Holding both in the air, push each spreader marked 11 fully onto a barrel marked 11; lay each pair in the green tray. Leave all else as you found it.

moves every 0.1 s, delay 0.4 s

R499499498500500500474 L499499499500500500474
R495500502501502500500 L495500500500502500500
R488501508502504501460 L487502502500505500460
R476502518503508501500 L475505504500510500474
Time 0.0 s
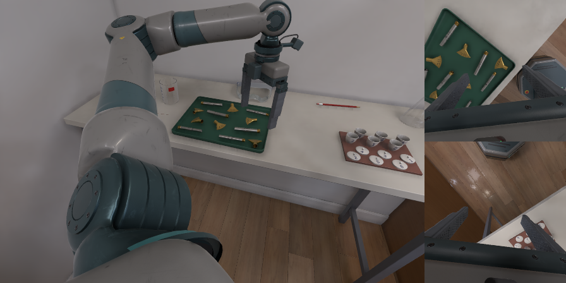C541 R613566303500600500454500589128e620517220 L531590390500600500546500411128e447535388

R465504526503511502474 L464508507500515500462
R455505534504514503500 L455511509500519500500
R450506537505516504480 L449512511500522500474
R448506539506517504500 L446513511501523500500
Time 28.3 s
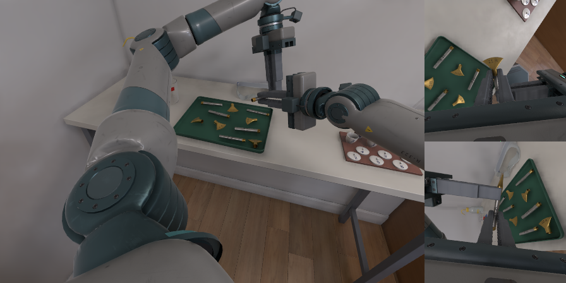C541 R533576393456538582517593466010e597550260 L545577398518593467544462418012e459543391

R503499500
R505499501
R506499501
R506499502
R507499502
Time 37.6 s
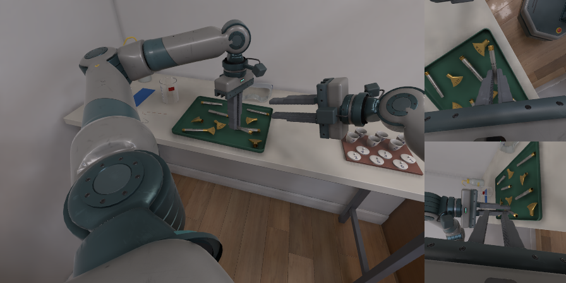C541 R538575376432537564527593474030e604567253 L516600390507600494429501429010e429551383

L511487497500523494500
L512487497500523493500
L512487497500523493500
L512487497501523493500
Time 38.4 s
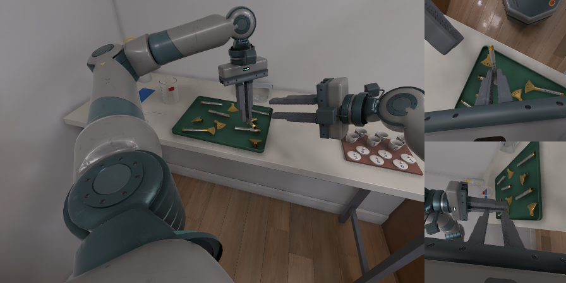C541 R538575376432537564527593474030e604567253 L524592389515598486403512477010e433550385

L512487497502523492500e507495501
L511487497502523492500
L511487497502523492500
L511487497502522492500
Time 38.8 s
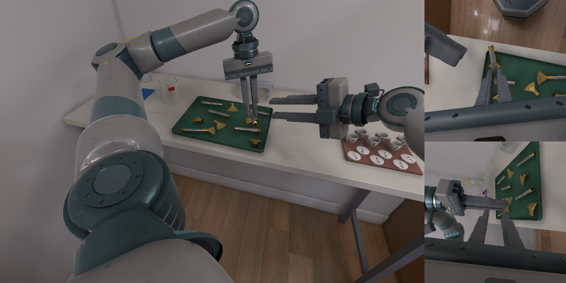C541 R538575376432537564527593474030e604567253 L528588388519597483402520505010e436549386

L512487497503522492500
L512487496503522491500
L511488496503520492500
L509489497503518493500
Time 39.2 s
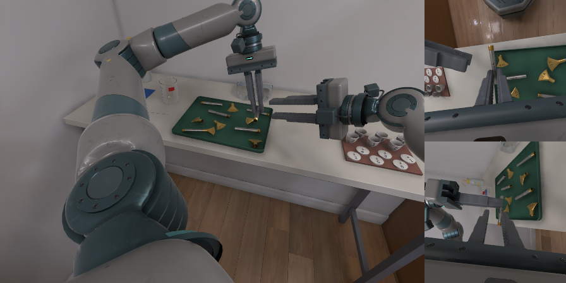C541 R538575376432537564527593474030e604567253 L532585388523595480410529532010e438548387

R499499499500499500500 L507491498502513494500
L505494498502509496500
R499499499500499499500 L502497498501505498500
R499499498500499499500
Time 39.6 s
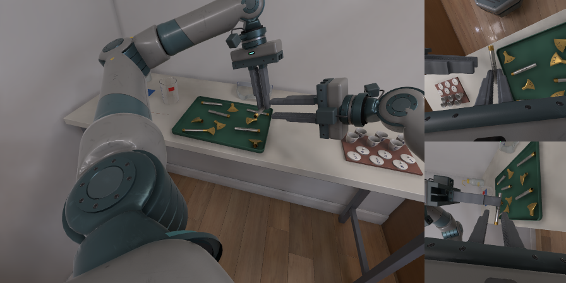C541 R538575376432537564527593474030e604567253 L536581387527593477424535554010e440547387

hold
hold
hold
R496501501
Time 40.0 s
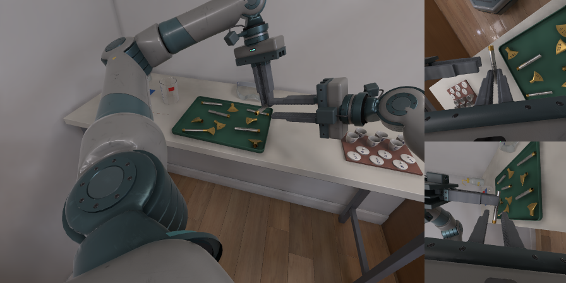C541 R538575377432538563528593474030e604567253 L538579387528593475432537562010e441547388

R493503505
R489505508
R487506510
R487506510
R489505508
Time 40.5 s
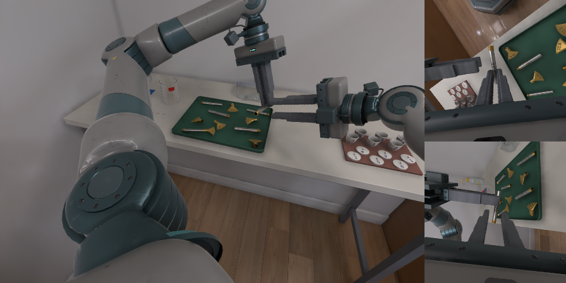C541 R537576377432538562528593475030e603568254 L538579387528593475432537563010e441547388

R492503505
R496502502
R497500500
hold
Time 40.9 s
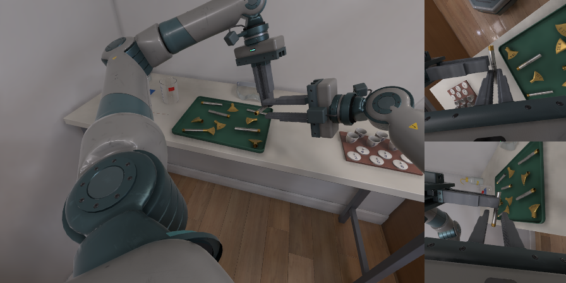C541 R533578381431538562528593474030e599568257 L538579387528593475432537563010e441547388

hold
R499499499500500500470
hold
hold
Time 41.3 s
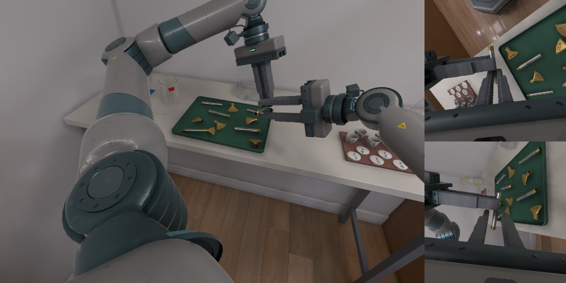C541 R532579382432538562528593474030e598569258 L538579387528593475432537563010e441547388

hold
hold
hold
L500498498500500500514
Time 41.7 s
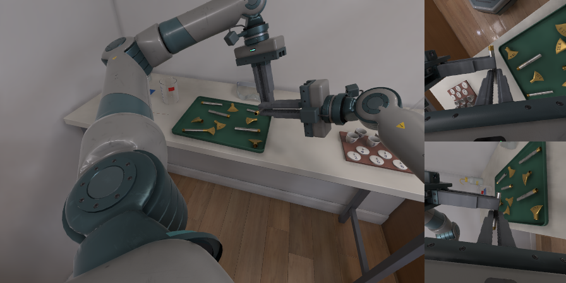C541 R531579382432538562528592474010e598569258 L538579387528593475432537563010e441547388

hold
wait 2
L499496500
L497492501
L494488503500498501500
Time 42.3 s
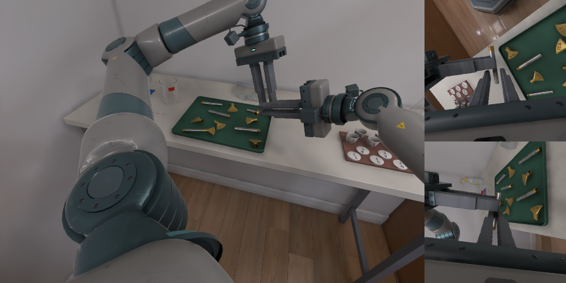C541 R532579382432538562528592474010e598569258 L538579387528593475432537563024e441547388

L491487504500495502500
L488491506500491505500
L487498507500487507500
L485505507500483509500
L485510507501481509500
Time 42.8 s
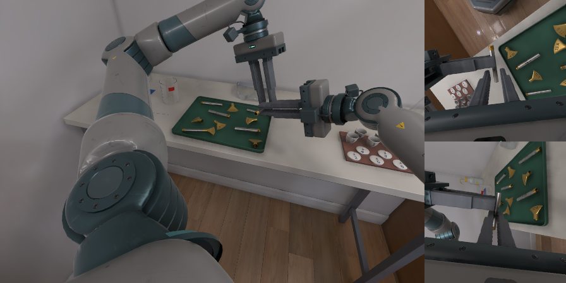C541 R531579382432538562528592474010e598569258 L537577388528593475431537562024e441547388

L484512507501480510500
L484513508502479510500
L484513508502479510500
R500498498 L484514507503479509500
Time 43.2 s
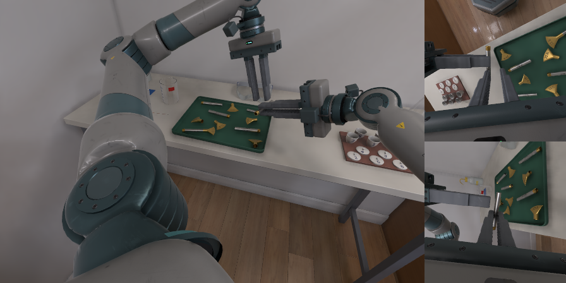C541 R531579382432538562528592474010e598569258 L532577391523595480417530547024e440547387

L484513507503479509500
L484513507503479508500
L484513507503479508500
L484513507504479507500
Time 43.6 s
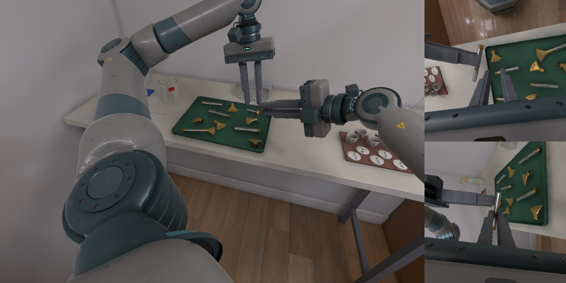C541 R532579382432538562528592474010e598569258 L527582394516598487405519526024e438548387

L484513507504478507500
L484513507505478507500
L484514507505478507500
L484514507505479506500
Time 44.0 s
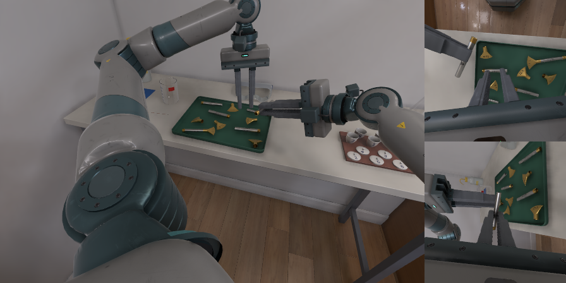C541 R532579382432538562528592474010e598569258 L521587397509599494400509501024e436549386

L484513508505479506500
L484513508506479505500
L484513507507478505500
L484513507507478505500
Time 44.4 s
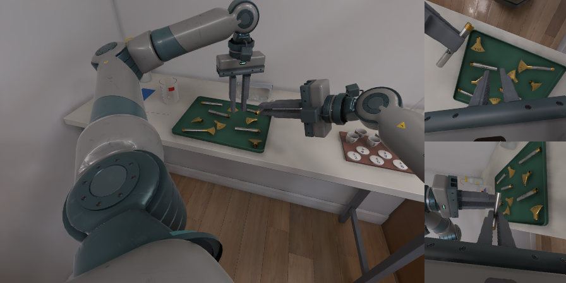C541 R532579382432538562528592474010e598569258 L516592400502600501403502476024e435549385

L485512507507480504500
L486511506506482504500
L489509505506485503500
L492506503504489502500
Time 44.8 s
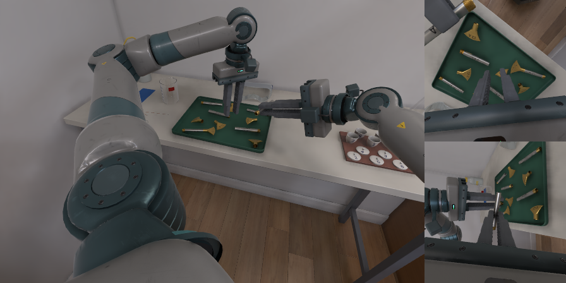C541 R532579382432538562528592474010e598569258 L511597403495600508412499452024e433550385

L495503501503493501500
hold
L498499499
hold
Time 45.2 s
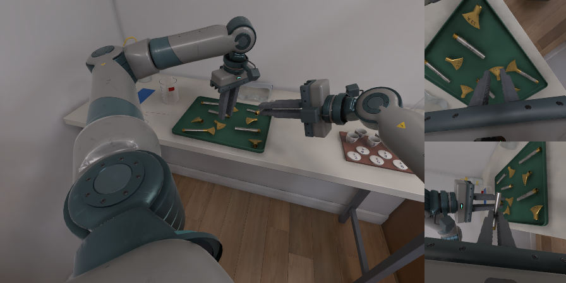C541 R532579382432538562528592474010e598569258 L507601405489599513423500436024e432551384

hold
hold
L496502503
L492507507
L487512513
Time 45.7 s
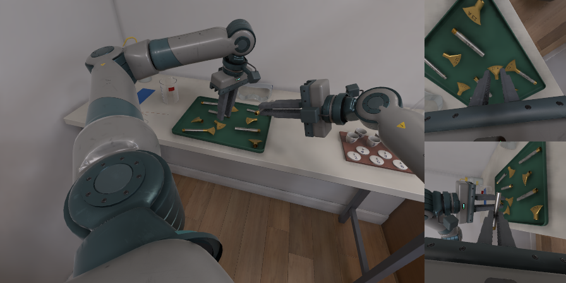C541 R532579382432538562528592474010e598569258 L506602405488598514425500434024e431551384

L484516516500500500500
L484518517
L486518514
L491515509
L495512504
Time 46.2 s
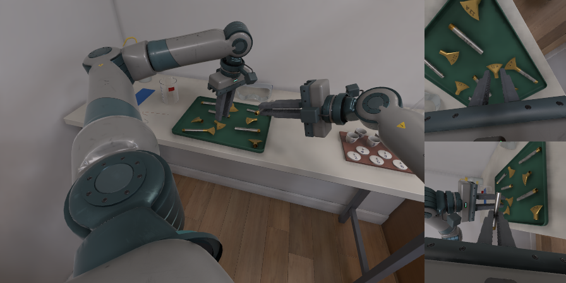C541 R532579382432538562528592474010e598569258 L503605408488598513425500434024e428552383

L498508501
L499505500
hold
hold
